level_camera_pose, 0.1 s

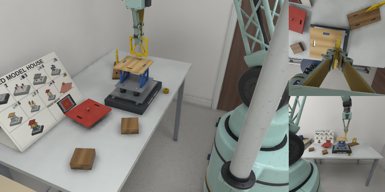R -27 407 1140, 0 100 1, 40 -1 92, 6. Base. Camera 722, 0 55 83, 100 -1 0
R493602535500600501540499592006 B500500500

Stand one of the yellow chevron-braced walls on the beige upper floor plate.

R493603535500600500540500592000
